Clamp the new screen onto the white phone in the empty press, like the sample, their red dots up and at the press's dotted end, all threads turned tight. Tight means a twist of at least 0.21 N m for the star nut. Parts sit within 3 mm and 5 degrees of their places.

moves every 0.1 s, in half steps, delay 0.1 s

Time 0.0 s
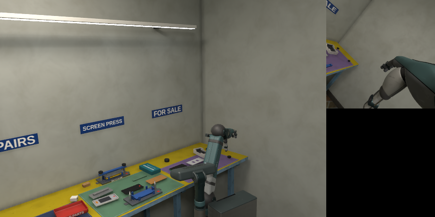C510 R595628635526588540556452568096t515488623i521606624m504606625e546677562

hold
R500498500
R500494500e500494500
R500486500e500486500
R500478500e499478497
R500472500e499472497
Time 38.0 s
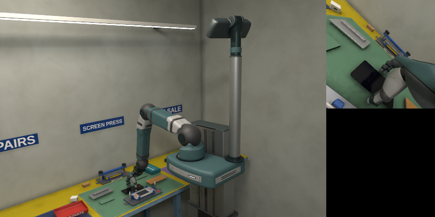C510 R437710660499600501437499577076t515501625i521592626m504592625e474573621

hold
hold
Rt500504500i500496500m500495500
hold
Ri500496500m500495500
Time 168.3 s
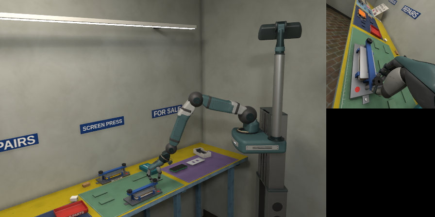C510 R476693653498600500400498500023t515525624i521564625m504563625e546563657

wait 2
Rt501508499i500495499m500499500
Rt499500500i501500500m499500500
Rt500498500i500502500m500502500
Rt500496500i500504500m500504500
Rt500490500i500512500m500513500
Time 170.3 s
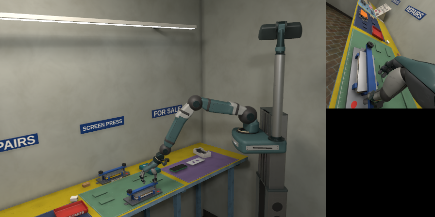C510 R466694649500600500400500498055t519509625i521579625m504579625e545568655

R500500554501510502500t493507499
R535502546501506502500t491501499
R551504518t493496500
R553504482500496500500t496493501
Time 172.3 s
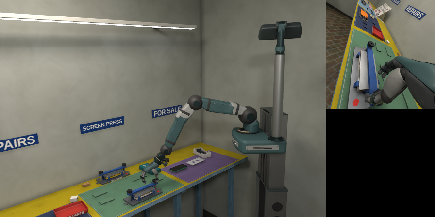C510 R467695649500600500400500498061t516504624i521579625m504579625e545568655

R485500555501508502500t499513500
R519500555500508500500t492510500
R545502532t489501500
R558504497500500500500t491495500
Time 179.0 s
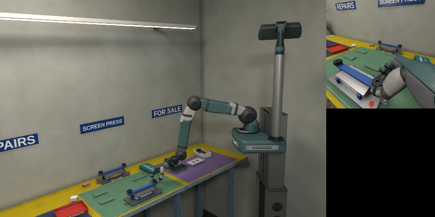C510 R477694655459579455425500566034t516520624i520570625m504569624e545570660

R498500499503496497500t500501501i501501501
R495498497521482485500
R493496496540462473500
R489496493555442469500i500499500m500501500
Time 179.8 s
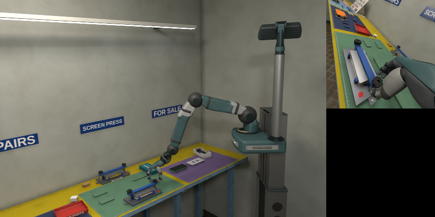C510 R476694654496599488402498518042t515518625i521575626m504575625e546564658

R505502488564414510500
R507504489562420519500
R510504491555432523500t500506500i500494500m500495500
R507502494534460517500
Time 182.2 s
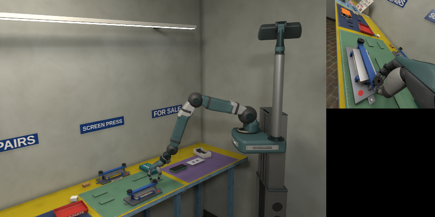C510 R476694654493598481404499527021t509528624i522564626m504564624e546564658

R509504510438566537500
R507502508458542527500t517530488
hold
R499500502497504503500t519530488i498477490m500490496
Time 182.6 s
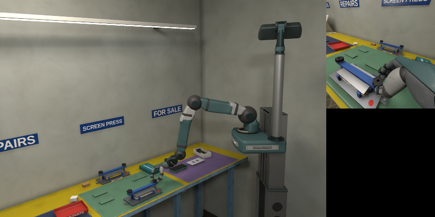C510 R477694654461581455424500565021t507529623i522565626m504565625e545569660

R499500502499502502500
hold
Rt520530488
Rt513523493i498482494m500492498
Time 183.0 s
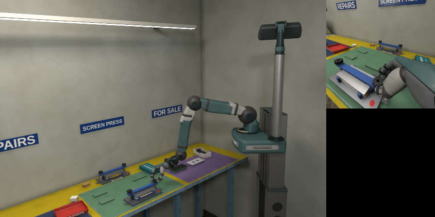C510 R477694654460579454425500566021t507529623i522565626m504565624e545570660

Rt506508498i499494498m500497499
Rt500499500i500501500m500501500
Rt500497500i500503500m500503500
Rt501495500i500505500m500505500
Rt506490501i500512499m500512501
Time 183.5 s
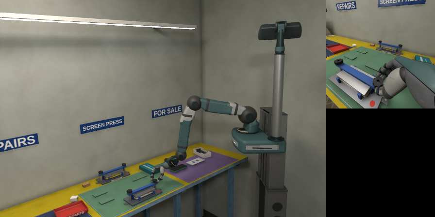C510 R477694654459579454425500566025t506527623i522567626m504567624e545570660

Rt509489501i499509499m500508501
R501500502t507493501i499505499m501504500
Rt504499501i499500500m501499500
hold
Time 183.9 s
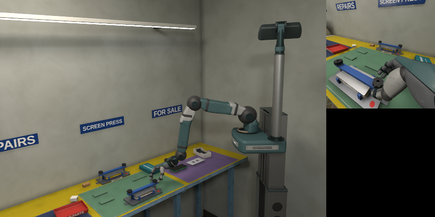C510 R477694654459579454425500566045t514517624i521577625m504576625e545570660

R500500500503496497500i500499500
R497498497521482485500
R492496494540462473500
R489494491555442469500
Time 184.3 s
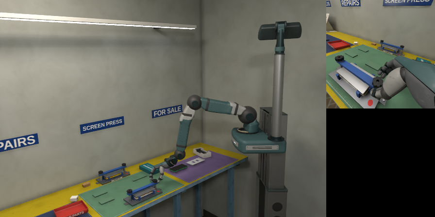C510 R477694654468585459420499560042t515518625i521576625m504575625e545568660

R491496490564426470500
R493496490566416478500
R497498489567412488500
R500500487565412501500
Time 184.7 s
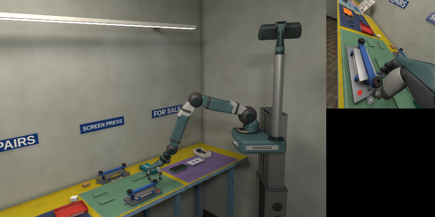C510 R476694654498600493401499511042t515518625i521576625m504575625e546564658

R505502488564414510500
R507504489562422519500
R510504491555432523500t500506500i500495500m500495500
R507504494534458517500
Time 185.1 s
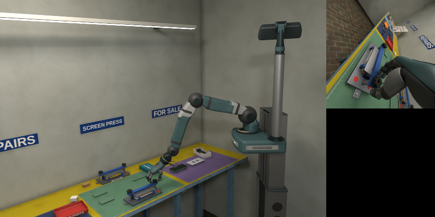C510 R476694653482593532411499453042t515518625i521576625m504575625e546564654

R501502498515484508500i500495500m500495500
Rt500505500i500495500m500495500
Rt500505500i500495500m500495500
Rt500500499i500495500m500495500
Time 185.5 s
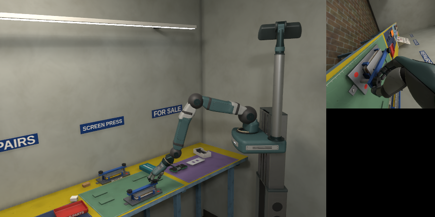C510 R476695653472588540418500443029t515524625i521569625m505568625e546565653

Ri500495500m500495500
R500500500t500503499i500499500m499500500
Rt501515497i500493498m500498499
Rt502527492i500487495m500495497
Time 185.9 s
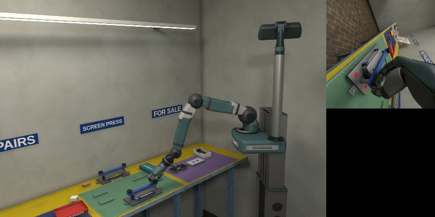C510 R476695653472588539418500443027t515524624i521566626m504565625e546565653

R501500502495506497500t504533488i499480493m500490496
R495498504475528487500i499480493
R492496507453556477500
R490494509441572478500t505530489m501492497
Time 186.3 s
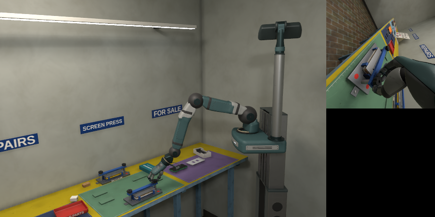C510 R477695653482593532411499454022t513528624i521565625m503564624e546565654

R493496511441578484500
R495496512442578495500t510531489
R500496515442580503500t514531489i498484494
R505498515441578512500t518530489
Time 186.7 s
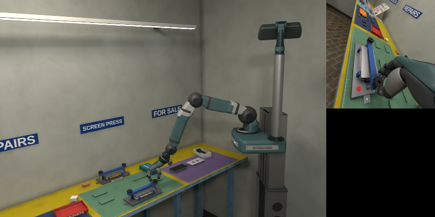C510 R476695653499600496400499507019t503529623i522562625m504564624e546564657

R507500515441576518500t522530489m500490496
R511502515436574530500
R512504513438566536500t526528490i498482492m500488495
R507504508458542527500t527526491i498479492
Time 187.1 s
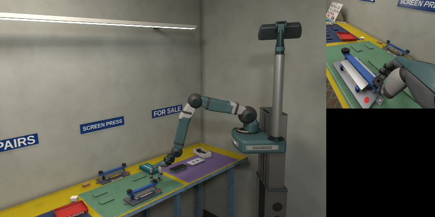C510 R476694654478591465414499551017t500533621i522565626m504565625e546566659

R499502502481518514500t515523492i499480492m500493497
R496500499
R495500497
Rt514520494i498481493m501493498
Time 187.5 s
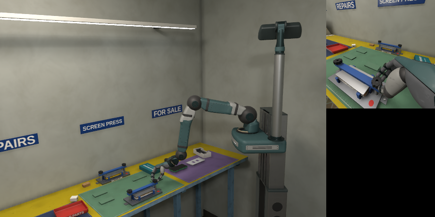C510 R477694655460579455425500566013t501536620i523566626m504563624e545569660

R495500497t512512497i498488495m501498499
Rt509495502i498501499m501507501
Rt512482504i498510500m500511501
Rt513480504i498512500m500512501
Rt515481503i499511500m500509500
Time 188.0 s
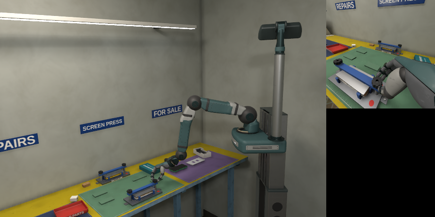C510 R477694655459579454425500567023t502531621i522569625m504569625e545569660

Rt507491501i500505500m500504500
R501500504t502498500i500501500
R501498504502500499500t499502500i500499500
R500490500506496498500
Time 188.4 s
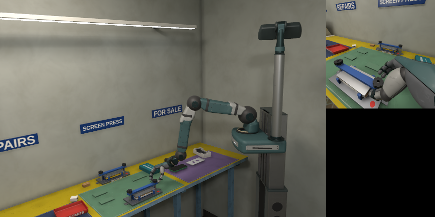C510 R477694654459579454425500566049t516514624i521578625m504577625e545570660

R499478498510492499500i500499500
R499462498519484501500
R499450496525480501500t500494500i500506500m500507500
R503446495527478500500t500488500i500512500m500512500
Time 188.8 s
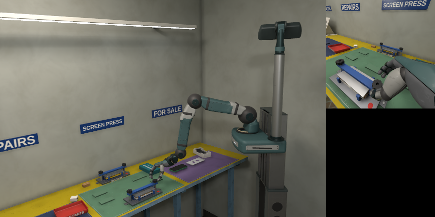C510 R477690655462582458422495562046t515516624i521577625m504577625e546565660

R507450496526478505500
R516458497526478509500
R522464496527480513500
R524470497526482515500
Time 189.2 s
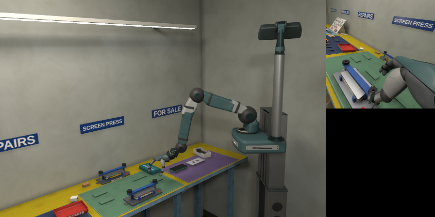C510 R478680655465588469413482547068t515505624i521589625m504589625e549556660

R526472496526482517500
R526472496527484519500
R528472496527484519500
R528474496526486517500
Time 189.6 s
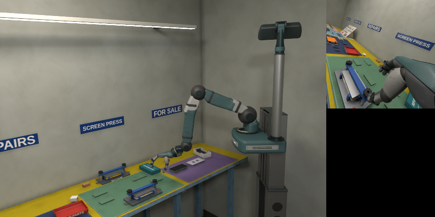C510 R483674655458588481412464530070t515504624i521589625m504589625e551553659

R526474496526486517500
R526474496528486517500
R526474496528488517500
R522478497524490516500
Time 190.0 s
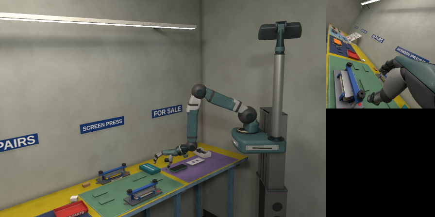C510 R488668655448585493415449513070t515504624i521589625m504589625e552551658

R518484497518492511500
R510492497511496507500
hold
hold
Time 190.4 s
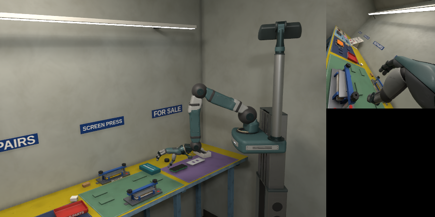C510 R492664654441581501419441501070t515504624i521589625m504589625e552550657

R500500500
hold
hold
hold
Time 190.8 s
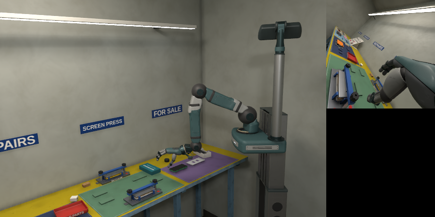C510 R492664654441581501419441501070t515504624i521589625m504589625e552551657

hold
hold
hold
hold
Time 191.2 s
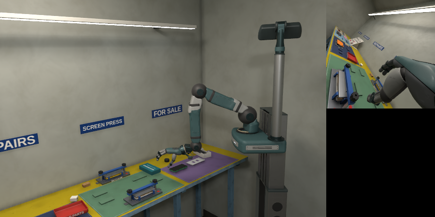C510 R492664654441581501419441501070t515504624i521589625m504589625e552551657

done
